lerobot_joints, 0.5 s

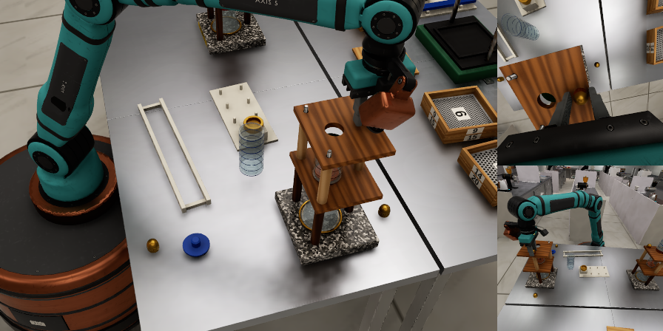R joints 59 20 66 0 93 53, 475 -683 312, 0 0 -100, 93 -36 0, 33. Base. Camera -143 -1150 1008, 39 54 -75, 81 -59 0
{"j1.pos": 58.8, "j2.pos": 20.5, "j3.pos": 66.0, "j4.pos": 0.1, "j5.pos": 93.4, "j6.pos": 52.5, "grip.pos": 30, "forward.pos": 0.0, "left.pos": 0.0, "turn_left.pos": 0.0}

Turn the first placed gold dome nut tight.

{"j1.pos": 58.8, "j2.pos": 20.5, "j3.pos": 66.0, "j4.pos": 0.0, "j5.pos": 93.3, "j6.pos": -15.8, "grip.pos": 30, "forward.pos": 0.0, "left.pos": -0.1, "turn_left.pos": 0.0}
